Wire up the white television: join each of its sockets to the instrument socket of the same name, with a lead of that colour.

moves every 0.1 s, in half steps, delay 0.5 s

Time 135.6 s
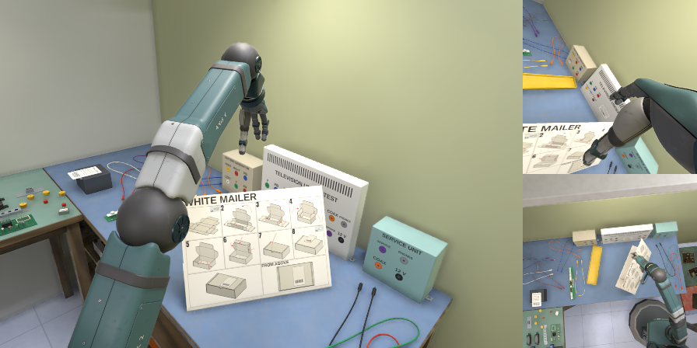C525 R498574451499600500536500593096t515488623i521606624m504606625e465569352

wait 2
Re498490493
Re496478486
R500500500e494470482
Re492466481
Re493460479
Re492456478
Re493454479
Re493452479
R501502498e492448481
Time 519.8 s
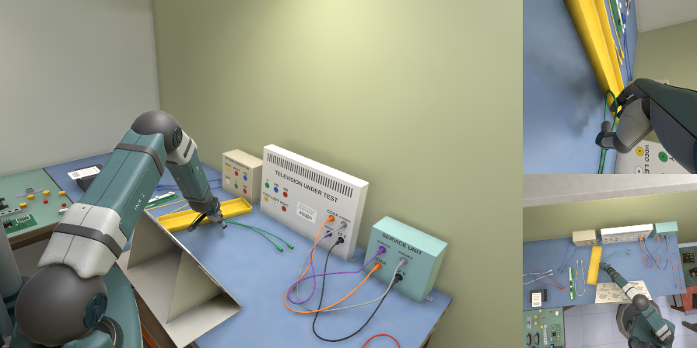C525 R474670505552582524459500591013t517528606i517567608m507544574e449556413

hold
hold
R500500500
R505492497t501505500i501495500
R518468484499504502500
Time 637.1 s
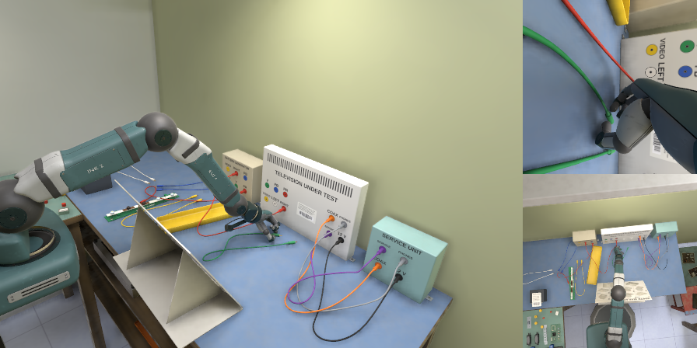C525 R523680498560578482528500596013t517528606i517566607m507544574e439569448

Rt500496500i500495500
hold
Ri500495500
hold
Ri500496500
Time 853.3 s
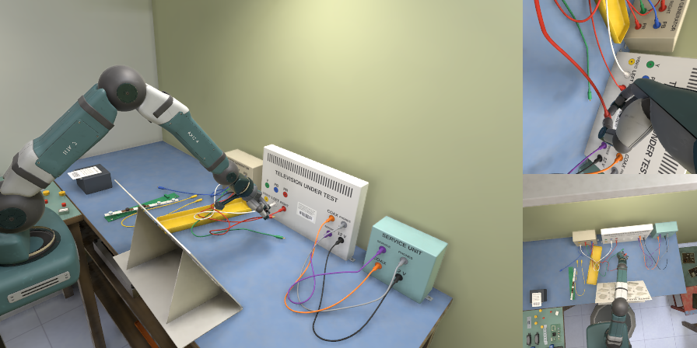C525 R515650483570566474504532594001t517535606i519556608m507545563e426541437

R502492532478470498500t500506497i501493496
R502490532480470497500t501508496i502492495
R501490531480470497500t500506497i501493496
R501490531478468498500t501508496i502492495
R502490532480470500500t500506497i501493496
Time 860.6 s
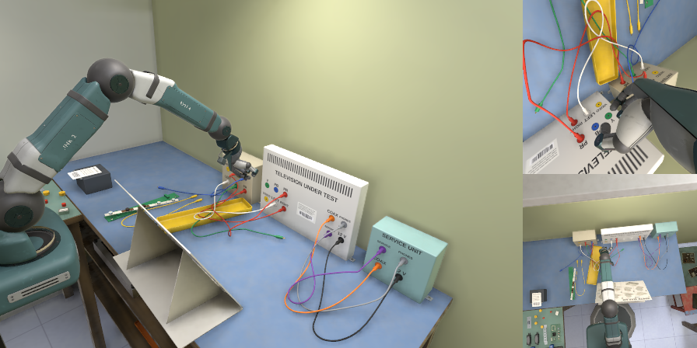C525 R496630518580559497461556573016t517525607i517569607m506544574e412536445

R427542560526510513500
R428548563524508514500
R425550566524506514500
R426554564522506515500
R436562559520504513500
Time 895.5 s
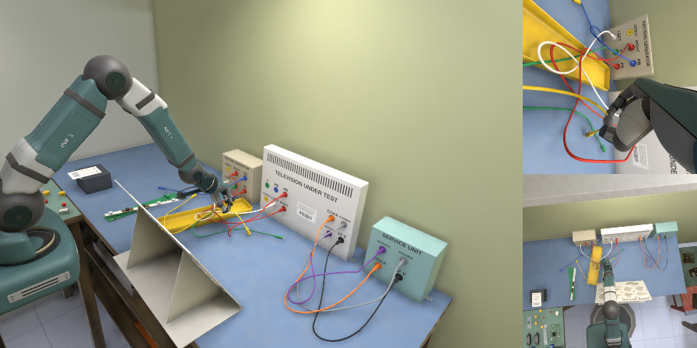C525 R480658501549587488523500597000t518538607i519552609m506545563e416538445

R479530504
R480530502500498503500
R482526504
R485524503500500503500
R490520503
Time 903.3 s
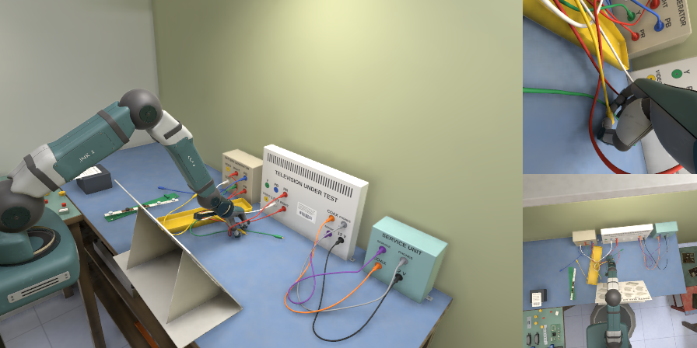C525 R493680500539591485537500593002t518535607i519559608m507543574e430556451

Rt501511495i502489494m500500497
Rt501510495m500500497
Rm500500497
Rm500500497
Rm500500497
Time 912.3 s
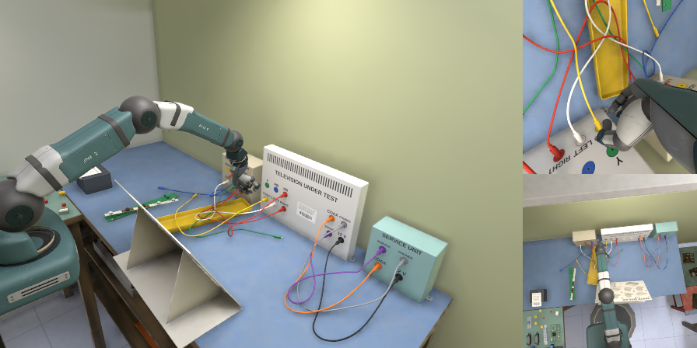C525 R500650529574567495446564555005t517532606i518561608m507544574e423558459

R447470499522528507500t500503499i500498499m500500499
R449480510523528510500t500500501i500502501m500500501
R450492522522528515500m500500501
R450506532519526518500
R452514538518526519500
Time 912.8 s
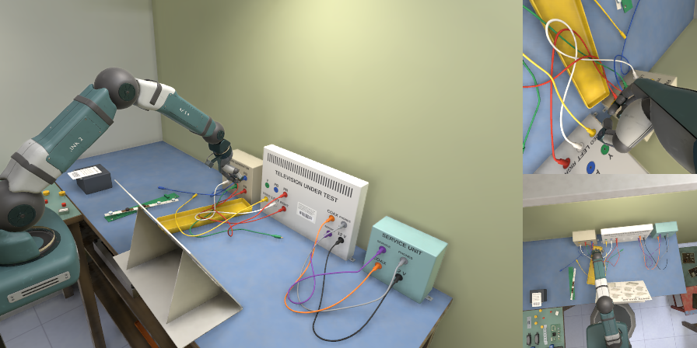C525 R485641527570571491462548579002t518534605i519557607m506543573e413542453

R452518544518526519500
R452520544517526521500
R451520543517526521500
R451518543517526521500
R450518544515526522500
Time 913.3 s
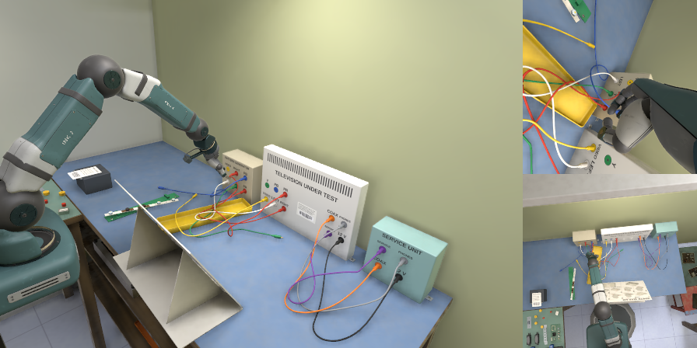C525 R471640533557582488481527594002t518534606i519559608m506543574e408539453

R450520544515526522500
R452520544515526522500
R452522541515526522500
R455534541514524521500
R458554541511520519500
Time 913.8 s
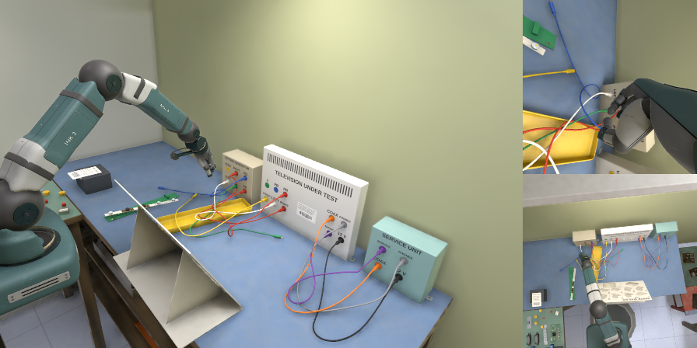C525 R457646545536593490502510599002t518534606i519559608m506543574e405542459

R462576541508516516500
R465586541506514515500
R470584538504514514500
R476572530504512511500
R485542516502506507500
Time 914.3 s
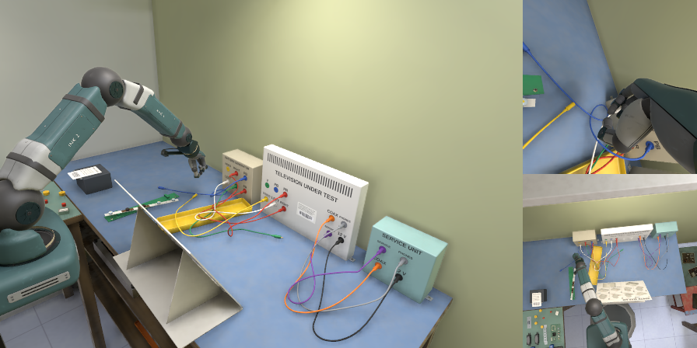C525 R445655557515599496524500597002t518534606i519559608m506543574e403549466

R493514505
hold
hold
R487506507501498498500
R476516514501496498500
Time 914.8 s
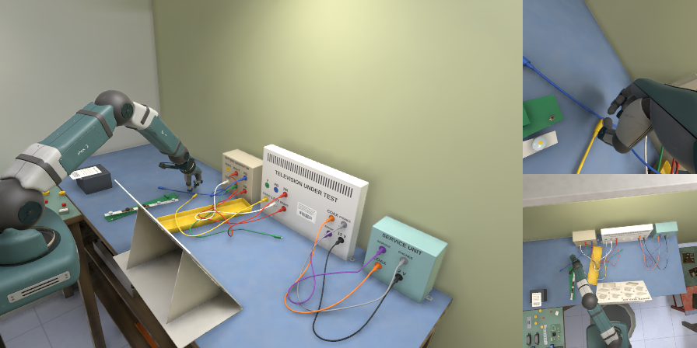C525 R437675565503600498534501594002t518534606i519559608m506543574e403564476

R476522514500496500500
R481522511500496500500
R491520505
R496518502
hold
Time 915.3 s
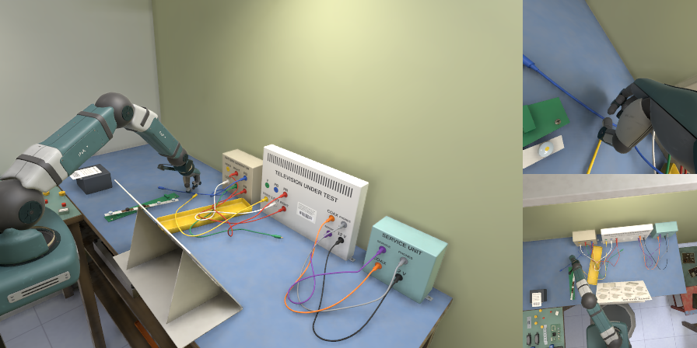C525 R434676567503600499533500594002t518534606i519559608m506543574e402566477

R500502500
hold
hold
hold
Rt500505500i500495500
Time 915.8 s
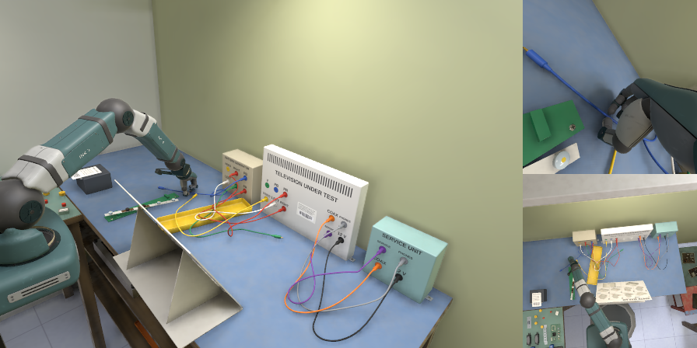C525 R432681569503600499531500595002t518534606i519559608m506543574e401570479

hold
Ri500495500
Ri501495500
hold
Rt500497500i501495499
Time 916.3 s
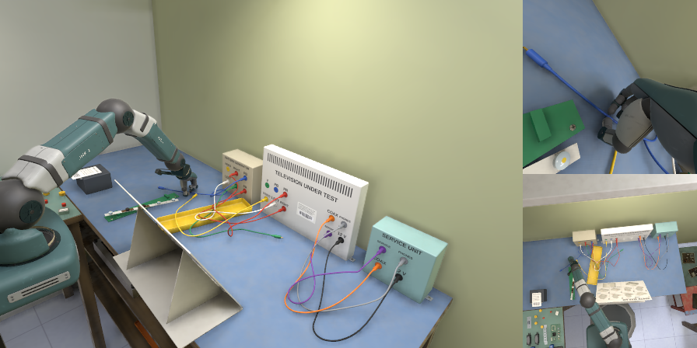C525 R432681569503600499531500595001t518535606i519558608m506543574e401570479

Ri500495498
Rt499501499i500499499
Rt500505498i501498498m500500499
Rt500507497i501496497m500500497
Rt500507497i501494496
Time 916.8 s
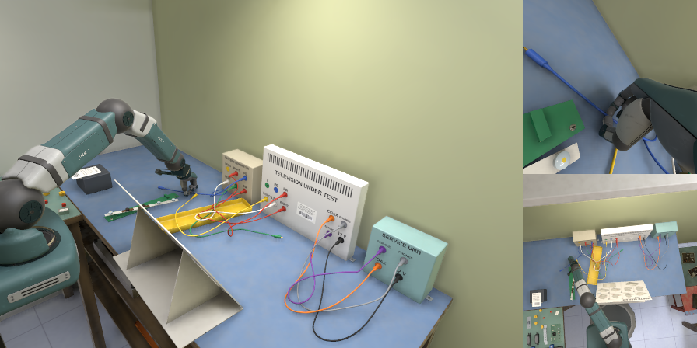C525 R432681569503600499531500595000t518537607i519553609m506543574e401570479

Rm500500497
Rm500500497
Rm500500497
Rm500500497
Rm500500497
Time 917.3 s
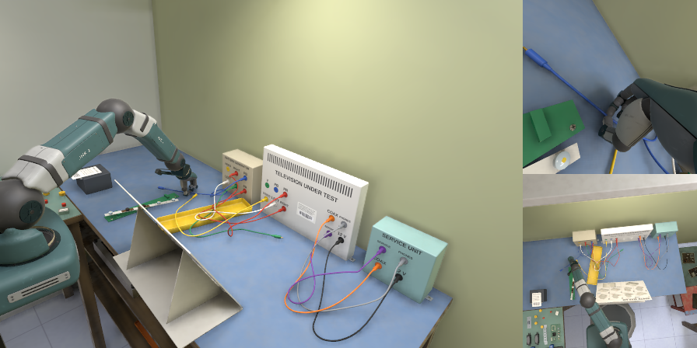C525 R432681569503600499531500595000t518537606i519552608m506543572e401570479

Rm500500497
Rm500500497
Rm500500497
R498498499m500501498
R497494500
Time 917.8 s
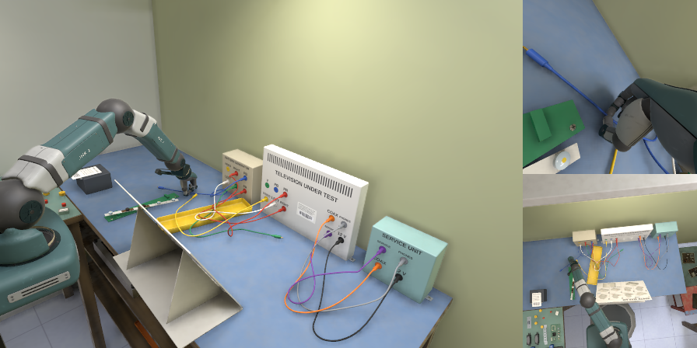C525 R432681569503600499531500595000t518538606i519552608m506544567e401570479

R496490502m500501499
R493484502500498500500
R489480504498494499500
R482474506497492498500
R478470508497492498500
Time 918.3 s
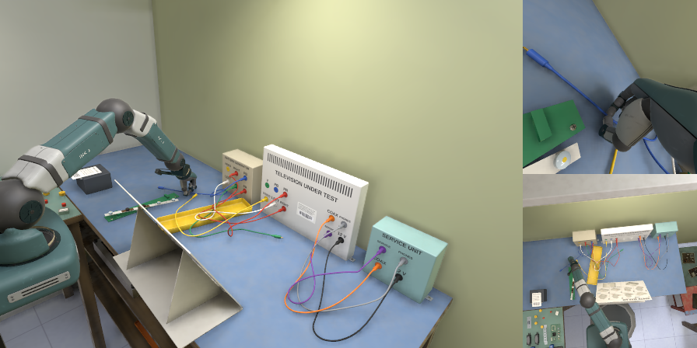C525 R432681569503600499531500595000t518538606i519552608m507544563e401569479

R477464507498490496500
R474460507497486495500
R469454506495484493500
R466450504493482492500
R463446501492478491500
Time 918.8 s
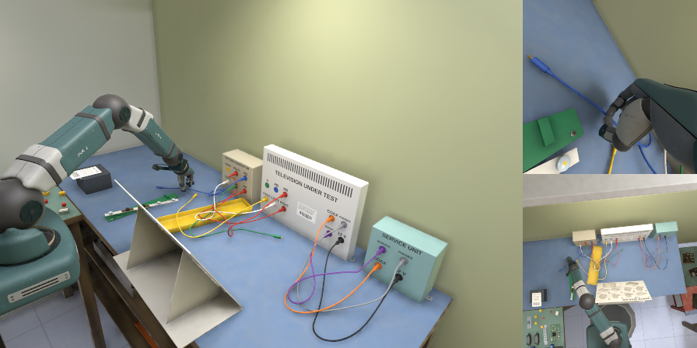C525 R428675570505600498526501597000t518538606i519552608m507545563e399566478

R463444499493476489500
R464442497491474488500
R465442496491472488500
R468444492491472488500
R470446489490472487500
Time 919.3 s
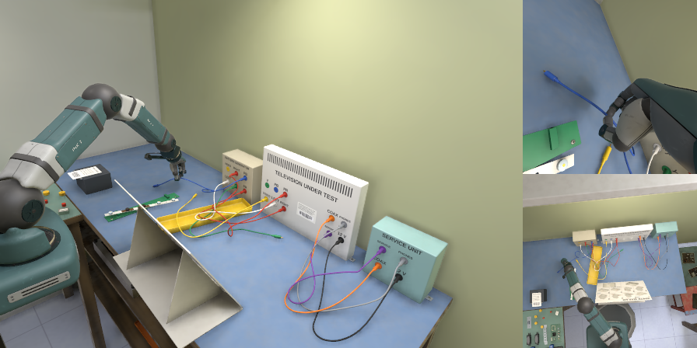C525 R420662571513599494510505599000t518538606i519552608m507545563e394557476

R473448486491472488500
R476454486494474488500
R481460488493478489500
R485464490493482492500
R486470492495484493500
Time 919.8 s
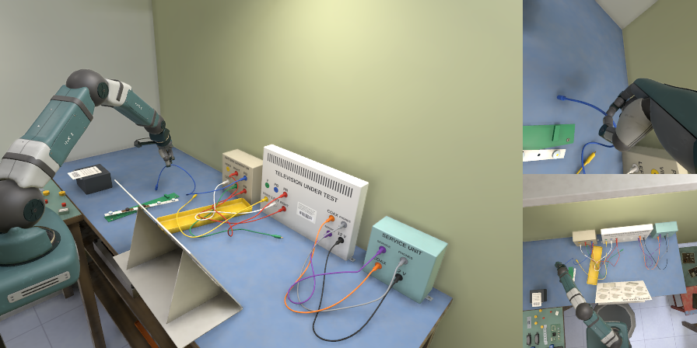C525 R412646569526596492485513598000t518538606i519552608m507545563e388548471

R488476493497486495500
R491482495498490496500
R495488496497494498500
R498494496498496499500
R498496499
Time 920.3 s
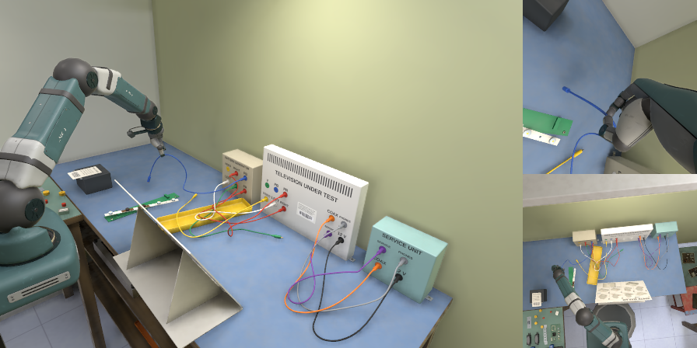C525 R407636566537593493467520592000t518538606i519552608m507545563e385542466

hold
hold
hold
hold
hold
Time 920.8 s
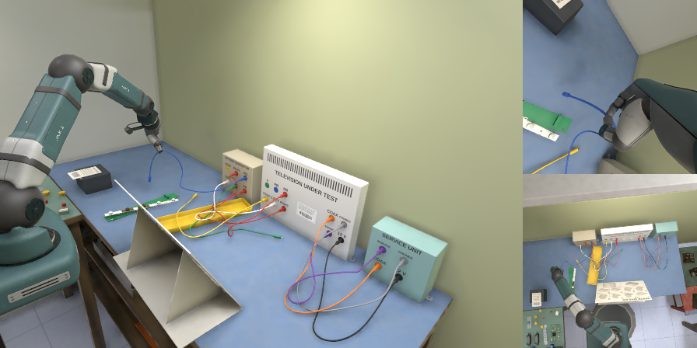C525 R405633565540592494462522590000t518538606i519552608m507545563e384540465

hold
hold
hold
hold
R501498498498498499500
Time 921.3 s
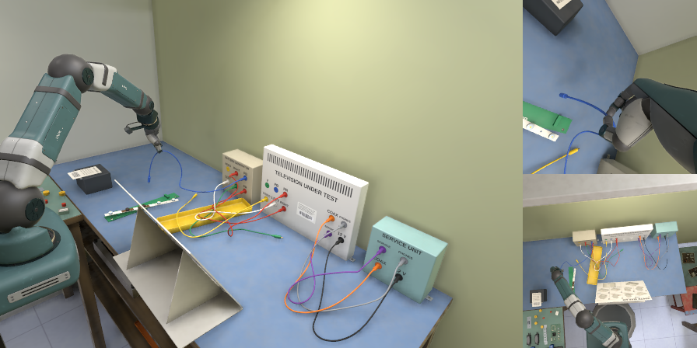C525 R405632565540592494462522590000t518538606i519552608m507545563e384540465

R502494494498496499500
R505488491500494497500
R506482489498492496500
R507478485497490495500
R508474481495488493500
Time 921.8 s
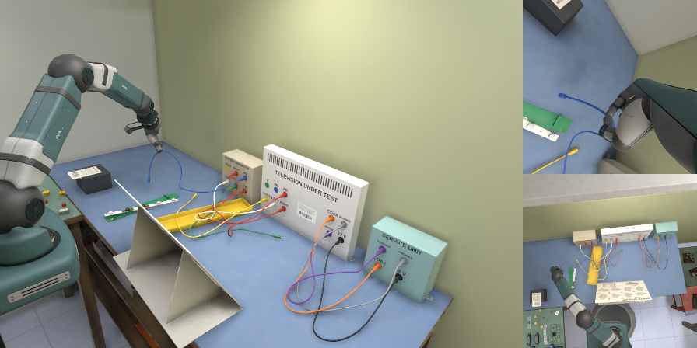C525 R405632565540591494462523590000t518538606i519552608m507545563e384540465

R511466476493486492500
R514462473495484491500
R514458470493480489500
R514452466491478488500
R517448462491478488500
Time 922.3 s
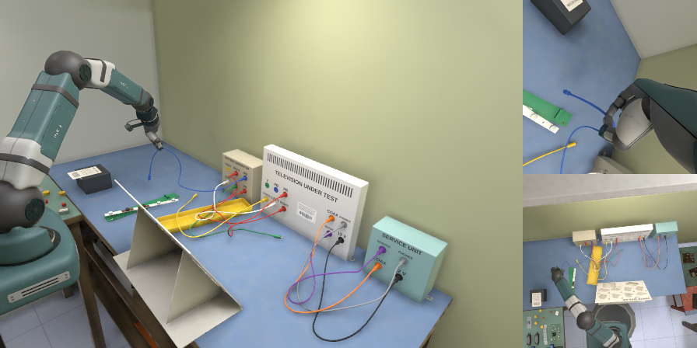C525 R407627562545589495456527586000t518538606i519552608m507545563e384537461

R518446461491476488500
R521446461489476489500
R522448459489476489500
R523452457489476489500
R525456456490476490500
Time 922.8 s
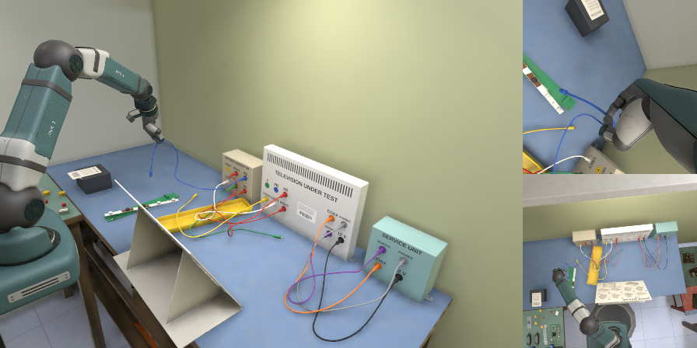C525 R411615553554584499444537574000t518538606i519552608m507545563e383530453

R526462457490476490500
R529466457489478491500
R533470455489478491500
R534474453489478491500
R536478452489480491500
